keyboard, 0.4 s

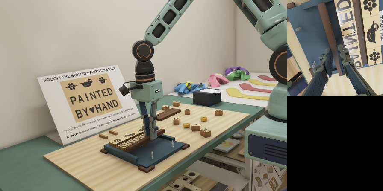R -1 311 772, 2 100 2, -71 0 70, 13. Base. Camera 379, -2 22 97, 100 8 0

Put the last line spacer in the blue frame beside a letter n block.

> f15 s1 x5
